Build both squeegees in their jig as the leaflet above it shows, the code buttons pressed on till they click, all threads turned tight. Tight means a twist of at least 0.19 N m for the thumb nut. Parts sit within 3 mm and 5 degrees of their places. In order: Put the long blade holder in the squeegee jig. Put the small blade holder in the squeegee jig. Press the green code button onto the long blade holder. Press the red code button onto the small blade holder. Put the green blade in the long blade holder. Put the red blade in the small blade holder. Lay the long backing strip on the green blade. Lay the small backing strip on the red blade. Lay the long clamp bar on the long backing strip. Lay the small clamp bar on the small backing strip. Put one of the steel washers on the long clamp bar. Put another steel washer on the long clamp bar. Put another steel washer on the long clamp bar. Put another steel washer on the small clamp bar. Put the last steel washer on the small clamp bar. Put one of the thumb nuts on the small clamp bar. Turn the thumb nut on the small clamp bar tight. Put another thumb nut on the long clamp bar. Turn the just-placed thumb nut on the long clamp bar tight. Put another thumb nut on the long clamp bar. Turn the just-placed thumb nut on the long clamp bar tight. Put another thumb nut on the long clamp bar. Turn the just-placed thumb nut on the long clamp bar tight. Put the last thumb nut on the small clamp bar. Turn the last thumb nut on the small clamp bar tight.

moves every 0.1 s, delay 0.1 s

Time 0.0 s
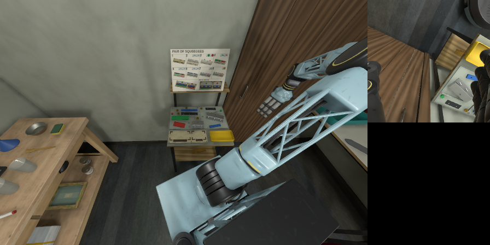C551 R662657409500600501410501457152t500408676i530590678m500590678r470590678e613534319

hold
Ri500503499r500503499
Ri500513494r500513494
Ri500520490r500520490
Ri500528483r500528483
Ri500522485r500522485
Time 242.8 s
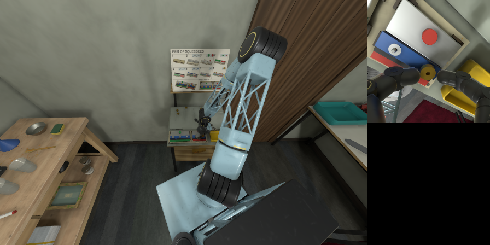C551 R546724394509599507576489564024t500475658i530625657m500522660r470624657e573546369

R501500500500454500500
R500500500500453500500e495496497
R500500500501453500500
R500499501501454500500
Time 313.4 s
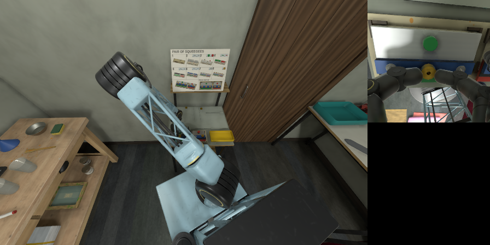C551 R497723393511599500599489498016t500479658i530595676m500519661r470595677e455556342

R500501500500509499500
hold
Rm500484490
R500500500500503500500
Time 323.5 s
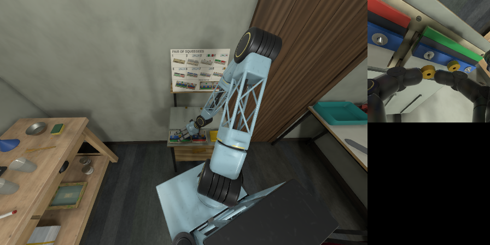C551 R511719396459589519419475447016t500479658i530595676m500518660r470595677e570546371

R501504492i500506497r500507497
R501506488i500505497r500506497
R499506492
R498505497
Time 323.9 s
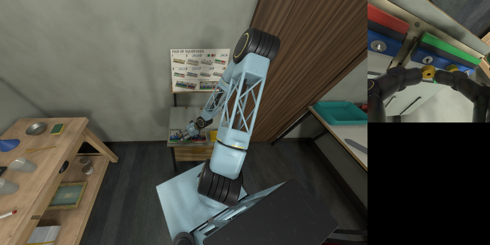C551 R511720394459589519419474447016t500479658i530600674m500518660r470601674e569547372

R498504500500502500500i500502499r500502499
R499502500500505500500
R499502499500510499500i500501500m500495497r500501500
R499503499500513499500i500498502m500493497r500497501
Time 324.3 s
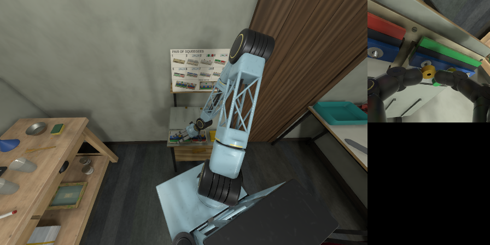C551 R511722393460589521418474450016t500479658i530602672m500518660r470603672e565547373

R498503499500515500500t500504498i500495503m500493496r500495503
R498501499500515500500t500506497i500494503m500492496r500495503
R499501499500509500500r500495502
Rt500507497i500497501m500490495r500497501
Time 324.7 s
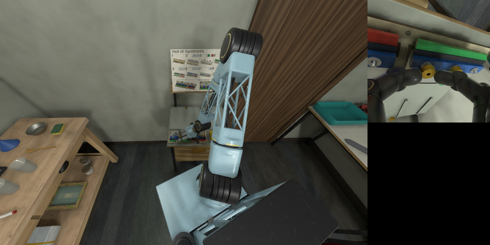C551 R511722393465589528409474467016t500478658i530599675m500518660r470599674e555547375

R499501500500501500500i500498501r500498501
Ri500498501r500499501
hold
Rt500505498m500493497r500499500
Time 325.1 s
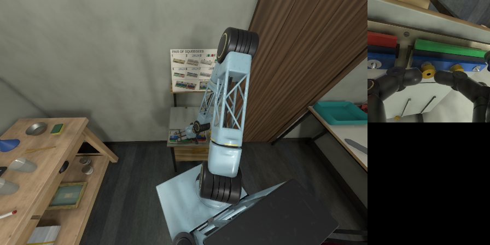C551 R511722393466589529408475470016t500478658i530596676m500518660r470596676e553546375

Rt500501499i500501500m500498499r500500499
Rt500499500m500501500r500501499
hold
Rt500499500m500502500
Rt500498500m500502500
